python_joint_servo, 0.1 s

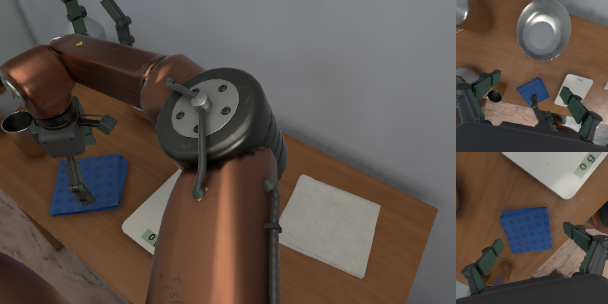R joints 117 -2 -89 64 -75 71 -51, 428 310 91, 9 8 -99, -66 -74 -12, 138. L joints 86 81 -54 99 103 -105 40, 612 412 267, 0 0 -100, 0 -100 0, 138. Torso joints 277. Camera 236 -173 664, 54 37 -75, 58 -81 3
right.servo_j([2.037, -0.027, -1.558, 1.118, -1.314, 1.240, -0.895])
right.gripper.move(0.138)
left.servo_j([1.498, 1.420, -0.943, 1.730, 1.794, -1.832, 0.705])
left.gripper.move(0.138)
torso.move(0.277)

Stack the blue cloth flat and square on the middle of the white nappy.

right.servo_j([1.996, -0.107, -1.601, 1.055, -1.350, 1.183, -0.821])
left.servo_j([1.498, 1.420, -0.943, 1.730, 1.795, -1.832, 0.705])
